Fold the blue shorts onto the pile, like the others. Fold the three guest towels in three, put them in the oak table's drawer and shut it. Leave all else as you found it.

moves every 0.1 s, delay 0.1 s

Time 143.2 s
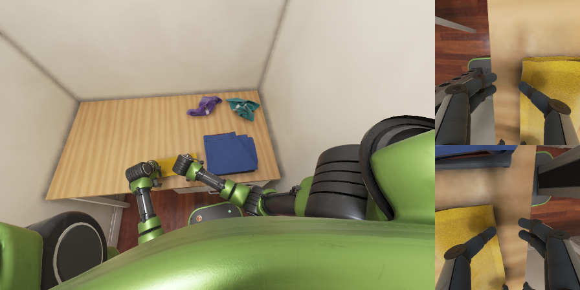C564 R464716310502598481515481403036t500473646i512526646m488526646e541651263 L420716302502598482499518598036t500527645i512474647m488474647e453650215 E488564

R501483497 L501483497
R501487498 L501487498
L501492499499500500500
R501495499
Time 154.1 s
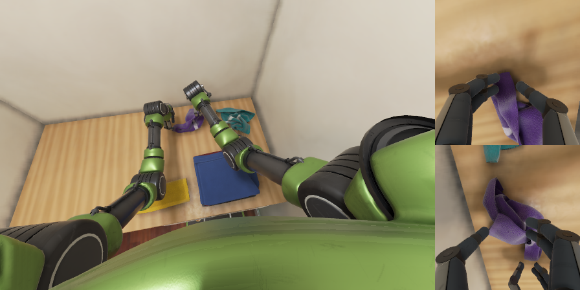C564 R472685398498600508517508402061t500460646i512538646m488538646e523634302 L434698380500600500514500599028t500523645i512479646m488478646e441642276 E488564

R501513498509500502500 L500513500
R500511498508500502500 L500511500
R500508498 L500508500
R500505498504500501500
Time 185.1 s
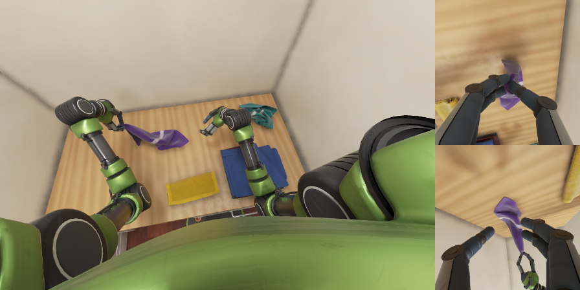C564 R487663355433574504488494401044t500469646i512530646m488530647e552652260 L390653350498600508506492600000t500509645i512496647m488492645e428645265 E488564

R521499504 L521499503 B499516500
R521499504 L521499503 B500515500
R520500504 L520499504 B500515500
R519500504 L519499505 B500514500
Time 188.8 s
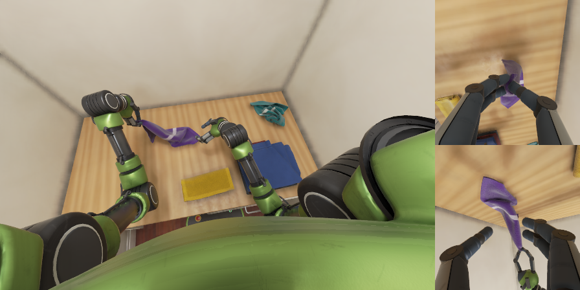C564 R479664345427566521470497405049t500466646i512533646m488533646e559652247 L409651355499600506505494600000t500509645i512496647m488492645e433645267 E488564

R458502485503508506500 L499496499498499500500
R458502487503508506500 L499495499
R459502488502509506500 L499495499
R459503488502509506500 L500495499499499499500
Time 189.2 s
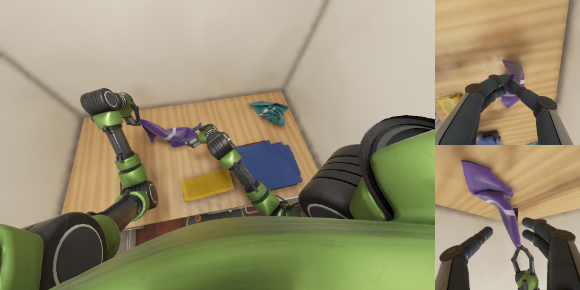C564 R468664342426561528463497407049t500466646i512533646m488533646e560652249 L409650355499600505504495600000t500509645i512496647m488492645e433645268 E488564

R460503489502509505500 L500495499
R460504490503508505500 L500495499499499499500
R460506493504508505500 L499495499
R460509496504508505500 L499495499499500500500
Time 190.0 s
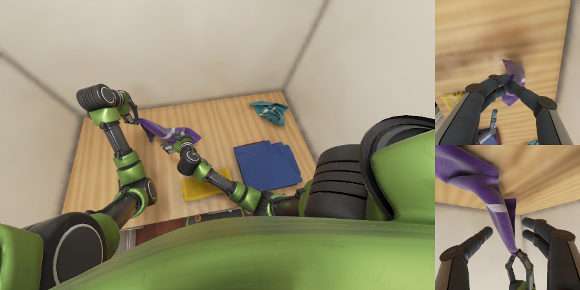C564 R440669339427550547446499416049t500466646i512533646m488533646e546652259 L408647355500600502503498600000t500509645i512496647m488492645e432643271 E488564

R460520510504508504500 L500493499
R460522512504508504500 L500493499499500500500
R460522514503508504500 L500493499499500500500
R465520514503507503500 L500494499
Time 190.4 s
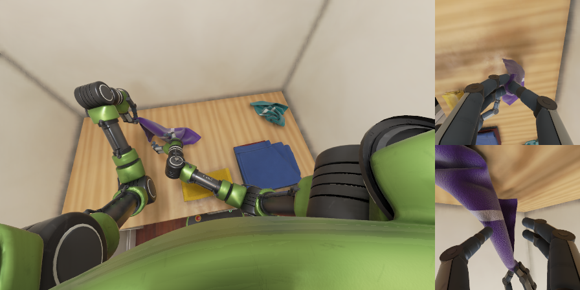C564 R427676343430545555438500421049t500466646i512533646m488533646e533650264 L408645354500600501503499600000t500509645i512496647m488492645e431643272 E488564

R471517512502506503500 L500495499499499499500
R479513509502504502500 L500496499
R486508506
hold
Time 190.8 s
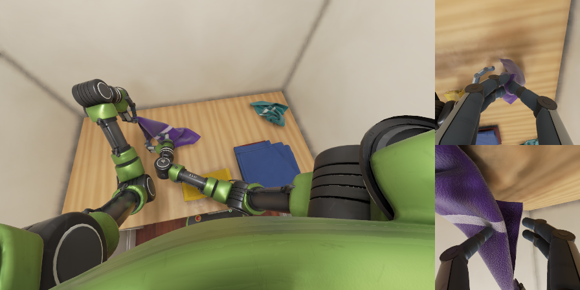C564 R419681347432542560434500425049t500466646i512533646m488533646e525647267 L408644354500600500502500600000t500509645i512496647m488492645e431642273 E488564

R498501501 L502498499
hold
hold
hold
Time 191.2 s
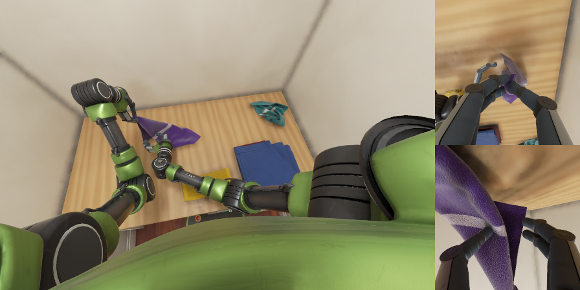C564 R417682348432541561433500426049t500466646i512533646m488533646e522646268 L408644354501600500502500600000t500509645i512496647m488492645e431642273 E488564

hold
hold
hold
hold
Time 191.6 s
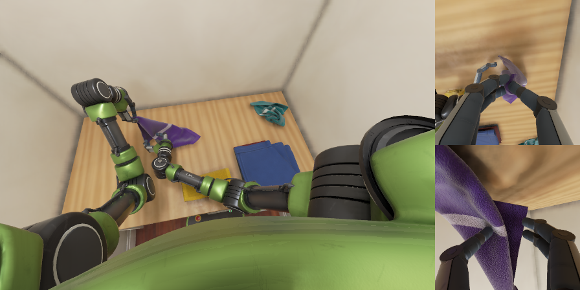C564 R417682348432541561433500426049t500466646i512533646m488533646e522646268 L408644354501600500502500600000t500509645i512496647m488492645e431642273 E488564

hold
hold
hold
hold
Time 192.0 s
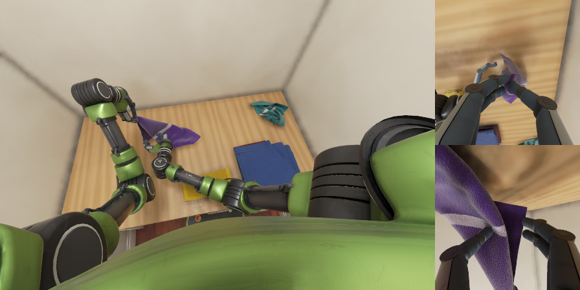C564 R417682348432541561433500426049t500466646i512533646m488533646e522646268 L408644354501600500502500600000t500509645i512496647m488492645e431642273 E488564

hold
hold
hold
hold
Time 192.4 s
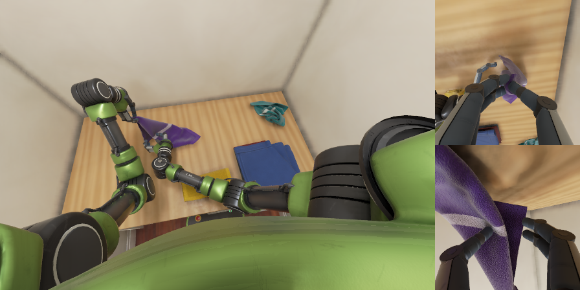C564 R417682348432541561433500426049t500466646i512533646m488533646e522646268 L408644354501600500502500600000t500509645i512496647m488492645e431642273 E488564

hold
hold
hold
hold
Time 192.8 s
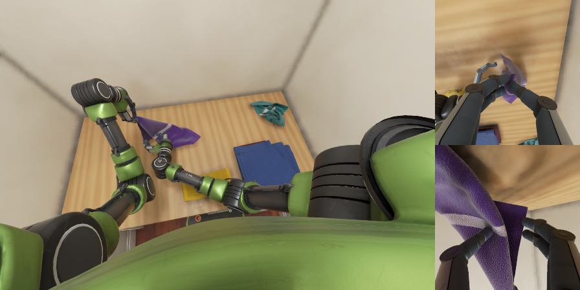C564 R417682348432541561433500426049t500466646i512533646m488533646e522646268 L408644354501600500502500600000t500509645i512496647m488492645e431642273 E488564

hold
R500500499501500501500t500503500i500497500m500497500
R499500498t500506499i500496500m500496500
R496502496502501502500t500502500i500498500m500498500
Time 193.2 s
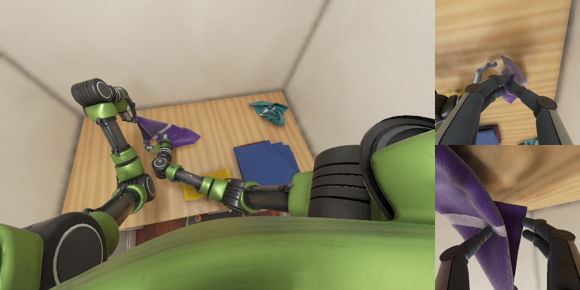C564 R416683348432541561433500426047t500467646i512532646m488531646e522646268 L408644354501600500502500600000t500509645i512496647m488492645e431642273 E488564

R494503494502501503500t500508498i500494499m500494499
R491505491503501504500t500499500i500500501m500500501
R489506489504501504500i500501500m500501500
R487507488504501505500
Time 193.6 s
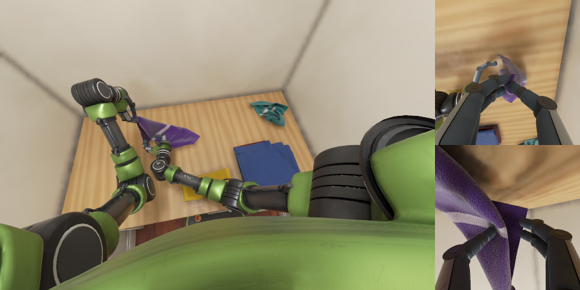C564 R414684346431537563432500426039t500472645i512528647m488528647e519645268 L408644354501600500502500600000t500509645i512496647m488492645e431642273 E488564

R486506488505501505500
R488506489504500505500
R490505490504500504500
R493503493
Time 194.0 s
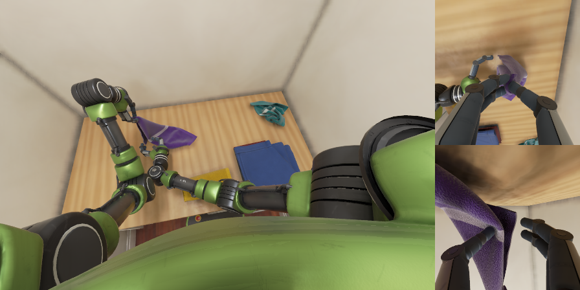C564 R410686343430530565432500427044t500469645i512530646m488530646e515643268 L408644354501600500502500600000t500509645i512496647m488492645e431642273 E488564

R495502495
R498501497501500501500
hold
hold
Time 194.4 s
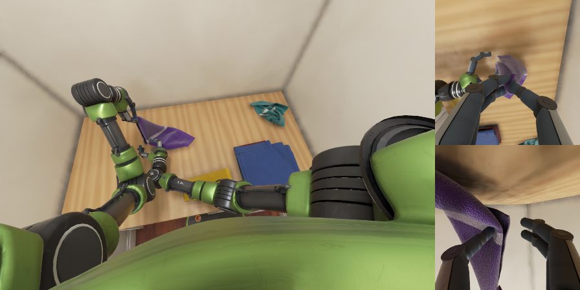C564 R408687341430528566432500427044t500469645i512530646m488530646e513642268 L408644354501600500502500600000t500509645i512496647m488492645e431642273 E488564

hold
hold
R503498499
R505498499
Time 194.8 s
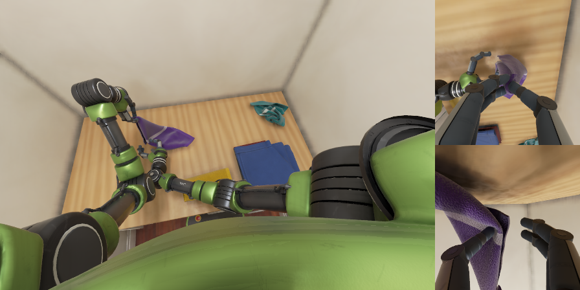C564 R408687341430527566432500427044t500469645i512530646m488530646e513642268 L408644354501600500502500600000t500509645i512496647m488492645e431642273 E488564

R509497497
R512496496
R517495494
R520494492
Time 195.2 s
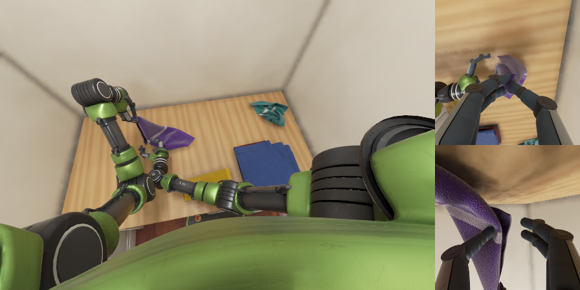C564 R410686341430528566432500427044t500469645i512530646m488530646e515643267 L408644354501600500502500600000t500509645i512496647m488492645e431642273 E488564

R521492490499499500500
R521491488498499500500
R520491486497498501500
R519490485497498501500
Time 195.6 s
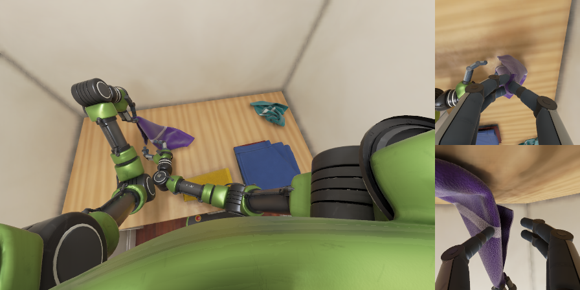C564 R417684337429529564433499426044t500469645i512530646m488530646e525648264 L408644354501600500502500600000t500509645i512496647m488492645e431642273 E488564

R517491486497498501500
R514491487497498501500
R510493490
R507495492498499500500
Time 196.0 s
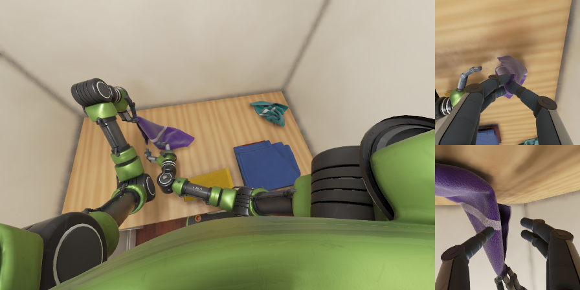C564 R421681333427530562434496425044t500469645i512530646m488530646e532650262 L408644354501600500502500600000t500509645i512496647m488492645e431642273 E488564

hold
hold
hold
hold
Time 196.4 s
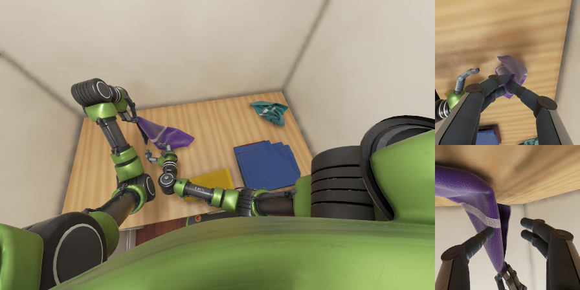C564 R422681332427531561434495425044t500469645i512530646m488530646e533650261 L408644354501600500502500600000t500509645i512496647m488492645e431642273 E488564

hold
hold
R502499500 B500501500
R505499500 B500504500
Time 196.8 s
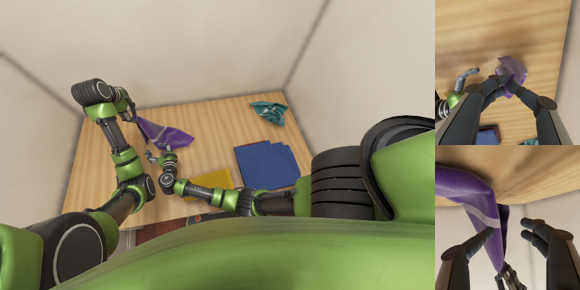C564 R422681332427531561435495425044t500469645i512530646m488530646e533650261 L408644354501600500502500600000t500509645i512496647m488492645e431642273 E488564

R508499501 B500507500
R511500501 B500509500
R513500502 B500512500
R517500503 B500514500
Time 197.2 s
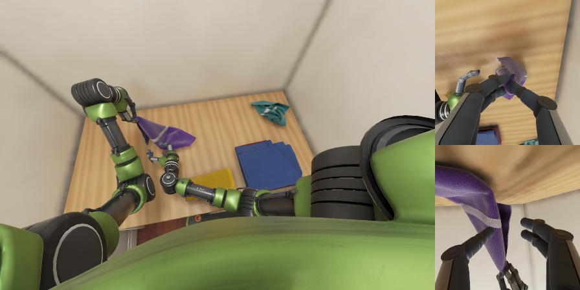C564 R424681332427531561435495425044t500469645i512530646m488530646e535650261 L408644354500600500502500600000t500509645i512496647m488492645e431642273 E488564

R519499503 B500515500
R520499503 B500515500
R520499503 B500515500
R520499503 B500514500
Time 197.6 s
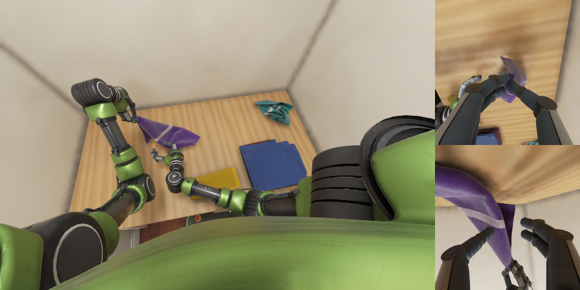C564 R431681334427531561435495425044t500469645i512530646m488530646e541651260 L408644354501600500502500600000t500509645i512496647m488492645e431642273 E488564

R518499503 B500512500
R516499503 B500510500
R513499502 L502498499500500501500 B500507500
B500505500
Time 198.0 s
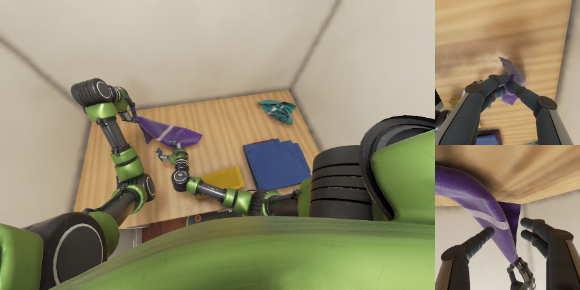C564 R436681335427531561435495425044t500469645i512530646m488530646e546652259 L408644355501600500502500600000t500509645i512496647m488492645e431642273 E488564

R506499500
hold
hold
hold
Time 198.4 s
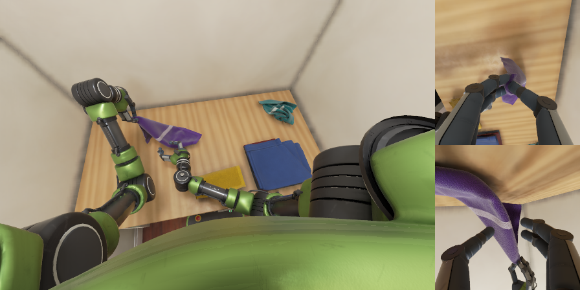C564 R437681335427531561435495425044t500469645i512530646m488530646e547652258 L408644354500600500502500600000t500509645i512496647m488492645e431642273 E488564

hold
L500500499
hold
hold
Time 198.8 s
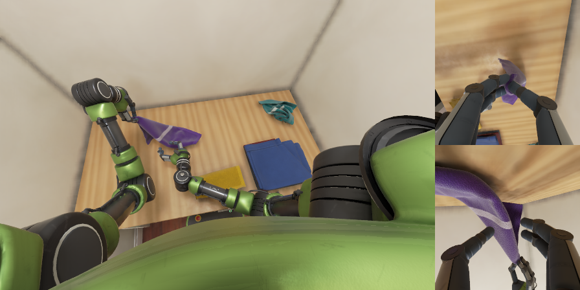C564 R437681335427531561434495425044t500469645i512530646m488530646e546652258 L408644354500600500502500600000t500509645i512496647m488492645e431642273 E488564

hold
hold
hold
hold
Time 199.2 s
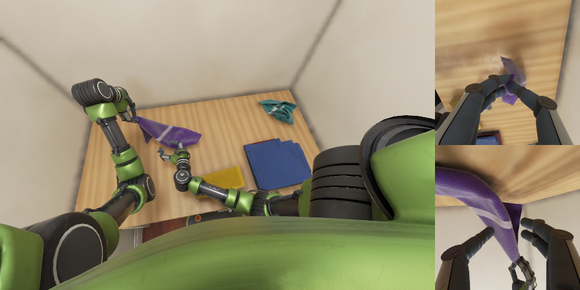C564 R437681335427531561434495425044t500469645i512530646m488530646e546652258 L408644354500600500502500600000t500509645i512496647m488492645e431642273 E488564

L500499499
L499499499
L497500498
L495501498
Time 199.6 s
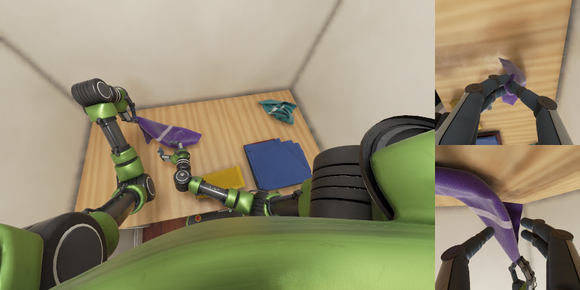C564 R437681335427531561434495425044t500469645i512530646m488530646e546652258 L407644354500600500502500600000t500509645i512496647m488492645e430642273 E488564

L493501497
L490502497
L489502496
L489503496
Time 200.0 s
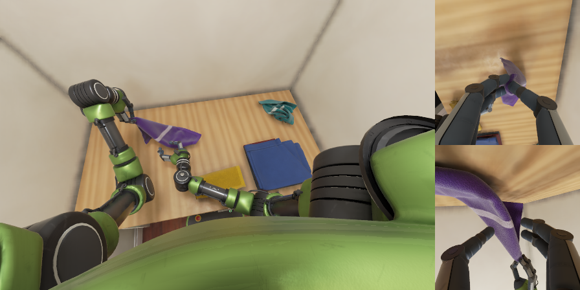C564 R437681335427531561435495425044t500469645i512530646m488530646e546652258 L404645354500600500502500600000t500509645i512496647m488492645e429642273 E488564

L490502496
L491502497
L494501498
L496500498
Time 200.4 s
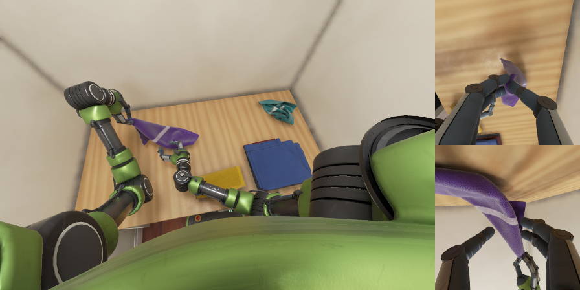C564 R437681335427531561435495425044t500469645i512530646m488530646e546652258 L401646353500600500502500600000t500509645i512496647m488492645e429642272 E488564

hold
hold
hold
hold
hold
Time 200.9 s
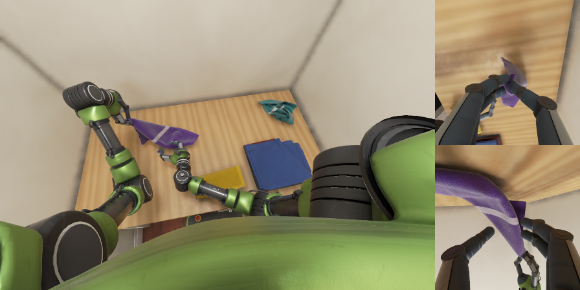C564 R437681335427531561434495425044t500469645i512530646m488530646e546652258 L400646353500600500502500600000t500509645i512496647m488492645e428642272 E488564

hold
hold
hold
R501494499e500495500 L501494499e500495501
R501486499e500487500 L501486499e500486501
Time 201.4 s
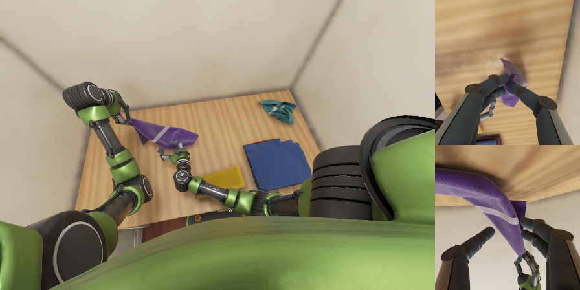C564 R437681335427531561434495425044t500469645i512530646m488530646e546652258 L400646353500600500502500600000t500509645i512496647m488492645e428642272 E488564

R501476499e500478500 L501476500e499478502
R501469499e500473500 L501468499e499472503
R501466499e500472500 L502466499e499470503
R501468499e500472500 L502467499e499470502
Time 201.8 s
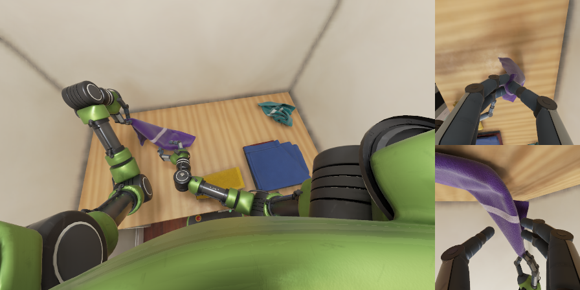C564 R437679335427531561435495425044t500469645i512530646m488530646e547652258 L400645353500600500502500600000t500509645i512496647m488492645e428642273 E488564

R501475499e499472500 L501474499e501472499
R501484499e499479501 L501484499e501480498
hold
hold
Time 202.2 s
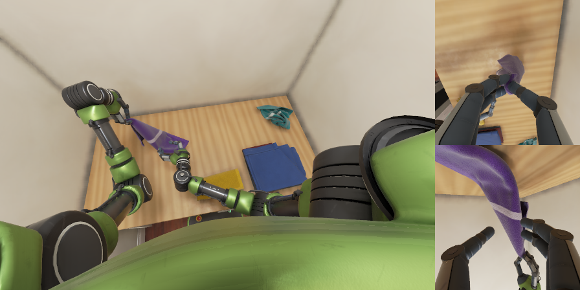C564 R437681335427531561434495425044t500469645i512530646m488530646e546652258 L400646353500600500502500600000t500509645i512496647m488492645e428642272 E488564

hold
R501499500
hold
hold
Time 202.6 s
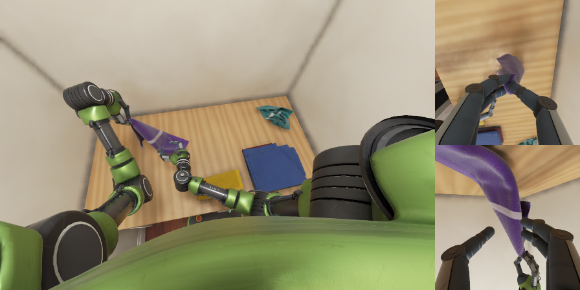C564 R437681335427531561435495425044t500469645i512530646m488530646e547652258 L400646353500600500502500600000t500509645i512496647m488492645e428642272 E488564

hold
hold
R502499497 L501499498
R503500494 L502500496
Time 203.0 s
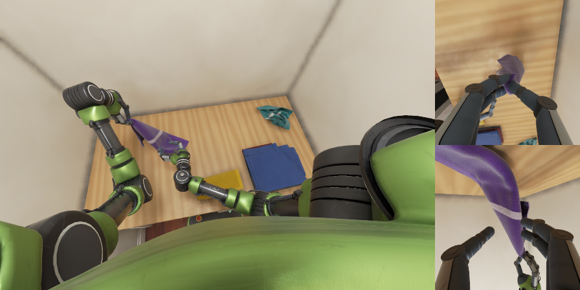C564 R437681335427531561434495425044t500469645i512530646m488530646e547652258 L400646353500600500502500600000t500509645i512496647m488492645e428642272 E488564

R505501489500500499500 L502502491501499500500
R506502485500500498500 L503503486
R508503478500499497500 L504506481502498500500
R510504473500499497500 L505507476502498501500
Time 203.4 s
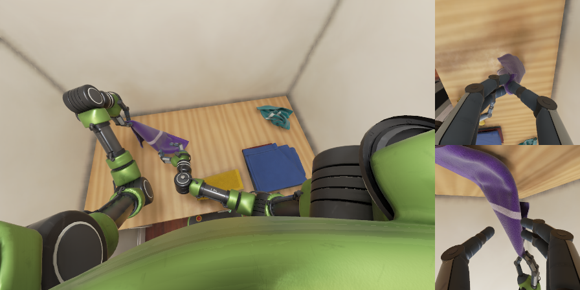C564 R438681331428533561434496425044t500469645i512530646m488530646e549652257 L401647349500600501501499600000t500509645i512496647m488492645e429644268 E488564

R510505470500499497500 L505509474502498501500
R510507469500499496500 L506509472502498501500
R508507469500499496500 L506509472502498500500
R507507470500499496500 L506509472502497500500
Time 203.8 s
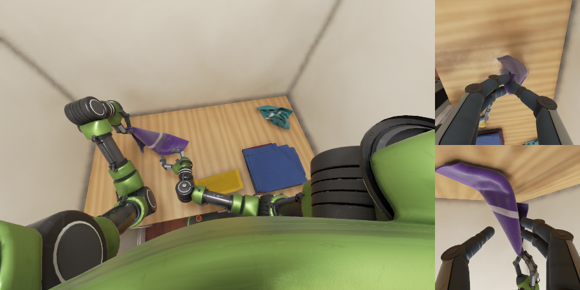C564 R441683323428535560435498424044t500469645i512530646m488530646e552652256 L402650343499600503499497600000t500509645i512496647m488492645e432647262 E488564

R507508470500499497500 L506509472502497500500
R505508470499498498500 L506509471502497500500
R502508470 L507509471501497500500
R499508469499497499500 L507509471501497500500
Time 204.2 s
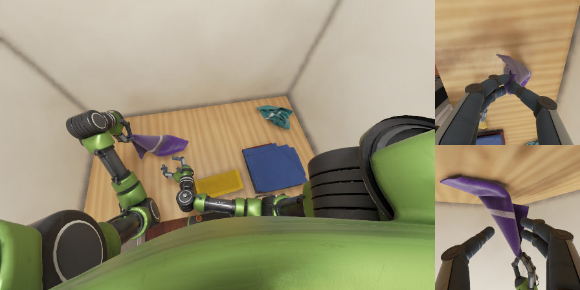C564 R442686313429538559436500423044t500469645i512530646m488530646e556652256 L404653333499600506495494600000t500509645i512496647m488492645e436650250 E488564

R496509469499497499500 L508509471501496500500
R493510469499497499500 L507509471501496500500
R490510470499497499500 L507509470501496500500
R488509470499497499500 L507508471501497500500
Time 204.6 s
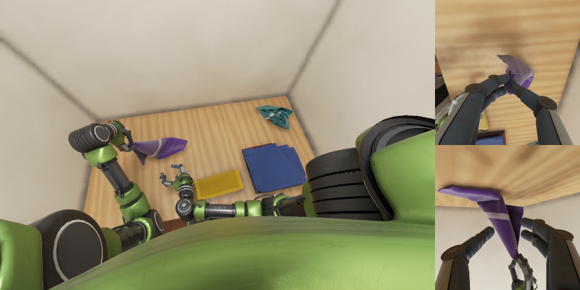C564 R441689304427539557438500421044t500469645i512530646m488530646e555652256 L405656325499600507492493599000t500509645i512496647m488492645e440652243 E488564

R487509473 L506507474501497500500
R488507477499498499500 L506506478
R491506484 L504505483501498500500
R494503489 L503503488
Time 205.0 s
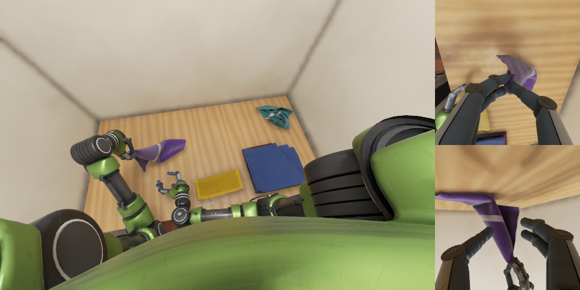C564 R437692296427540555440500420044t500469645i512530646m488530646e552652256 L407659318499600508489492599000t500509645i512496647m488492645e445652234 E488564

R497502493500499500500
hold
hold
R501499499
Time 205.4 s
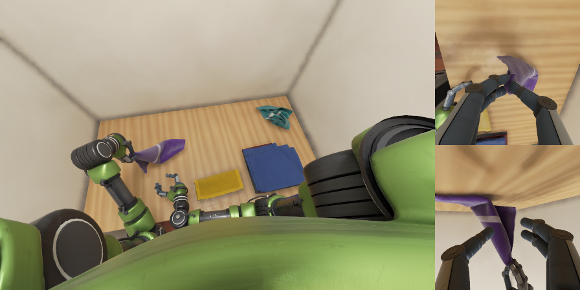C564 R435693294426540554441500419044t500469645i512530646m488530646e550652256 L407659316499600508488491599000t500509645i512496647m488492645e447652231 E488564

hold
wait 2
R499500499t500502500i500498500m500498500
R496501499t500512497i500491498m500491498
R491502498t500504500i500497500m500497500
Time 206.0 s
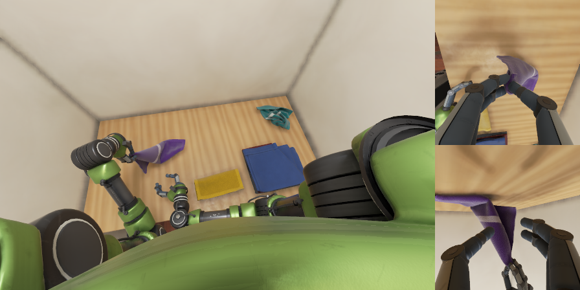C564 R435693294426540554441500419042t500470645i512529646m488529646e550652256 L407659316499600508488491599000t500509645i512496647m488492645e447652231 E488564

R486503497t500514497i500489498m500489498
R480505496t500496502i500502501m500502501 L501499499
R475506496
R473507497501499501500t500492502
